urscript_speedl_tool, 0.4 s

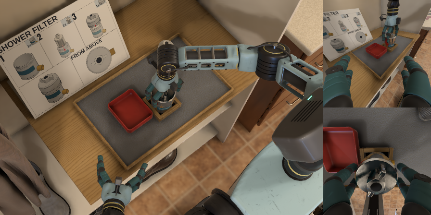R 82 1304 670, 0 100 0, 78 1 63, 85, tips 19 -51 131, 19 50 131, -19 51 131, -19 -51 131. L -47 1224 377, 10 38 92, 99 7 -14, 112, tips 19 66 131, 19 -66 131, -19 -66 131, -19 66 131. Base. Camera 1400, 5 90 43, 100 -6 0

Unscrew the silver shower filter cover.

speedl(in_tool([0.001, -0.001, 0.000, 0.01, 0.00, 2.06]), a=5) # right
rq_move(62) # right
set_thumb([0.000, 0.000, 0.000]) # right
set_index([0.000, 0.000, 0.000]) # right
set_middle([0.000, 0.000, 0.000]) # right
set_ring([0.000, 0.000, 0.000]) # right
speedl(in_tool([0.000, 0.000, 0.000, 0.00, 0.00, 0.00]), a=5) # left
rq_move(0) # left
set_thumb([0.000, 0.000, 0.000]) # left
set_index([0.000, 0.000, 0.000]) # left
set_middle([0.000, 0.000, 0.000]) # left
set_ring([0.000, 0.000, 0.000]) # left
set_base([0.000, 0.000, 0.000])
